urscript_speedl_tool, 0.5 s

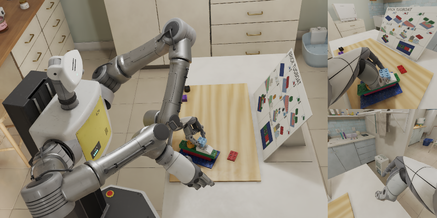R 22 965 715, 48 82 30, 53 0 -85, 33, tips 13 17 134, 16 85 135, 7 47 80, -11 43 71. L 23 1108 999, 46 85 -26, -49 0 -87, 14, tips 15 -30 134, 18 -70 135, 7 -48 68, -11 -46 60. Camera 1216, -8 68 73, 99 11 0

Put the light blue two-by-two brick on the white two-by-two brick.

speedl(in_tool([0.000, 0.000, 0.001, 0.00, 0.00, 0.00]), a=5) # right
rq_move(174) # right
set_thumb([0.000, 0.000, 0.000]) # right
set_index([0.000, 0.000, 0.000]) # right
set_middle([0.000, 0.000, 0.000]) # right
set_ring([0.000, 0.000, 0.000]) # right
speedl(in_tool([-0.009, -0.002, 0.005, 0.01, 0.00, -0.01]), a=5) # left
rq_move(254) # left
set_thumb([0.002, 0.000, 0.002]) # left
set_index([0.000, 0.000, 0.000]) # left
set_middle([0.000, -0.002, -0.002]) # left
set_ring([0.000, 0.000, 0.000]) # left
